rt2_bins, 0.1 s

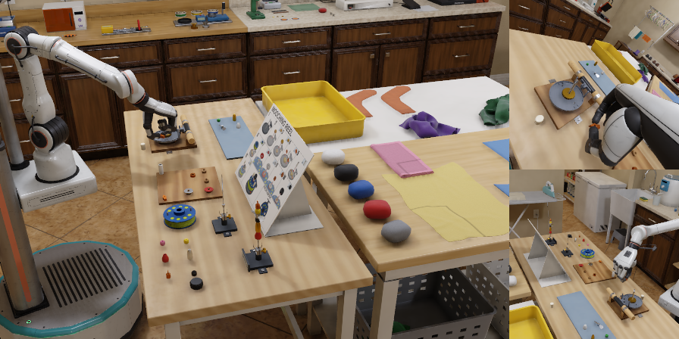R 426 -239 86, -1 0 -100, 99 13 -1, 0, tips 24 51 154, 26 80 156, 9 62 95, -14 58 85, -31 57 77. Base. Camera -271 -2090 999, 45 75 -48, 85 -52 -2

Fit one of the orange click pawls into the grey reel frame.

0 137 130 128 129 128 114 255 128 128 128 128 128 128 128 128 128 128 128 128 128 128 128 128 128 128
